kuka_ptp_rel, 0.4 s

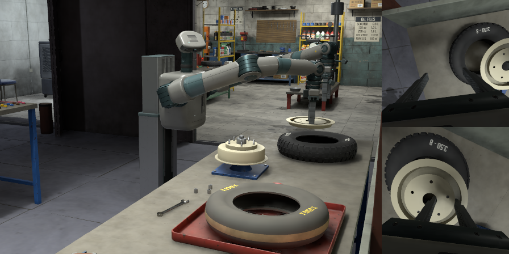R joints 112 7 -112 60 -61 86 -146, 721 -28 936, -1 0 -100, 24 -97 0, 57. L joints 108 29 -89 57 -81 106 -150, 743 282 1019, 0 -1 -100, -1 -100 1, 110. Torso joints 543. Base. Camera 1076 -2225 1354, -40 89 -20, 91 41 0

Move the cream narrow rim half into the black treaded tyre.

R: PTP_REL {A1 -5.12, A2 -4.43, A3 -0.41, A4 -6.84, A5 -2.01, A6 -1.76, A7 -1.30}
R: GRIP(46.5)
L: PTP_REL {A1 0.04, A2 0.01, A3 0.01, A4 0.16, A5 0.01, A6 0.02, A7 0.15}
